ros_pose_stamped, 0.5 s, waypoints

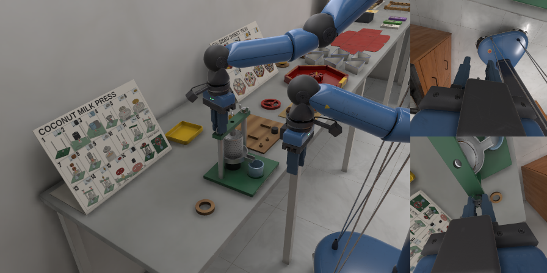R 609 75 213, 0 0 -100, -76 65 0, 16. L 380 200 182, 0 0 -100, -40 -92 0, 34. Base. Camera 436 1015 788, 19 -82 -54, -98 -19 -6
right_pose: {position: {x: 0.6086, y: 0.0749, z: 0.2127}, orientation: {x: -0.421, y: 0.907, z: 0.000, w: 0.001}}
right_gripper: {position: 0.0158}
left_pose: {position: {x: 0.3799, y: 0.2000, z: 0.1820}, orientation: {x: -0.979, y: 0.202, z: -0.001, w: 0.002}}
left_gripper: {position: 0.0342}
base: {forward: 0.0000, left: 0.0000, turn_left: 0.000}

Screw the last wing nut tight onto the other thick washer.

right_pose: {position: {x: 0.6085, y: 0.0751, z: 0.2130}, orientation: {x: -0.332, y: 0.943, z: 0.000, w: 0.001}}
right_gripper: {position: 0.0525}
left_pose: {position: {x: 0.3798, y: 0.2001, z: 0.1820}, orientation: {x: -0.979, y: 0.202, z: -0.001, w: 0.002}}
base: {forward: 0.0000, left: -0.0001, turn_left: 0.000}
